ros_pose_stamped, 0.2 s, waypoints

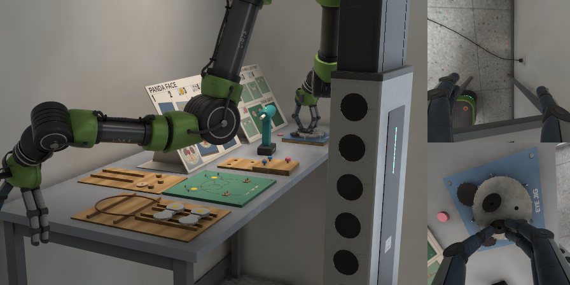R 363 -665 54, 0 0 -100, -100 7 0, 17, tips 0 -16 145, 12 18 147, -12 17 147. L 391 646 67, 12 12 -99, 99 -1 12, 126, tips 0 75 145, 12 -74 147, -12 -74 147. Base. Camera -563 1332 495, 55 -81 -23, -83 -56 0
right_pose: {position: {x: 0.3628, y: -0.6654, z: 0.0535}, orientation: {x: -0.683, y: 0.731, z: 0.002, w: 0.001}}
right_gripper: {position: 0.0169}
right_thumb: {thumb_x: 0.0000, thumb_y: -0.0163, thumb_z: 0.1453}
right_index: {index_x: 0.0115, index_y: 0.0184, index_z: 0.1470}
right_middle: {middle_x: -0.0115, middle_y: 0.0172, middle_z: 0.1470}
left_pose: {position: {x: 0.3908, y: 0.6456, z: 0.0674}, orientation: {x: -0.707, y: -0.702, z: -0.086, w: 0.001}}
left_gripper: {position: 0.1261}
left_thumb: {thumb_x: 0.0000, thumb_y: 0.0752, thumb_z: 0.1454}
left_index: {index_x: 0.0115, index_y: -0.0741, index_z: 0.1465}
left_middle: {middle_x: -0.0115, middle_y: -0.0741, middle_z: 0.1465}
base: {forward: 0.0000, left: 0.0000, turn_left: 0.000}

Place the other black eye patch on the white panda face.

right_pose: {position: {x: 0.3624, y: -0.6647, z: 0.0534}, orientation: {x: -0.630, y: 0.777, z: 0.002, w: 0.000}}
right_gripper: {position: 0.0022}
right_thumb: {thumb_x: 0.0000, thumb_y: -0.0109, thumb_z: 0.1433}
right_index: {index_x: 0.0115, index_y: 0.0146, index_z: 0.1458}
right_middle: {middle_x: -0.0115, middle_y: 0.0123, middle_z: 0.1453}
left_pose: {position: {x: 0.3907, y: 0.6455, z: 0.0674}, orientation: {x: -0.707, y: -0.702, z: -0.086, w: 0.001}}
base: {forward: -0.0001, left: -0.0002, turn_left: 0.000}
